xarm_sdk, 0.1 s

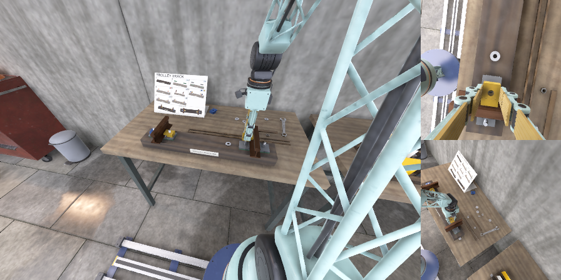R 513 -181 154, 0 0 -100, 86 -51 0, 39. Base. Head -20 42. Camera 59 182 597, 70 -25 -66, -34 -94 0
arm.set_servo_cartesian([513.3, -180.6, 154.4, -179.9, 0.0, 59.4])
arm.set_gripper_position(191)
base.move(0.0, 0.0, 0.0)
head.move(-19.7, 41.7)

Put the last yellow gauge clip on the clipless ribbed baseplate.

arm.set_servo_cartesian([513.2, -180.5, 148.0, -179.8, 0.0, 59.5])
arm.set_gripper_position(144)
base.move(-0.1, -0.1, 0.0)
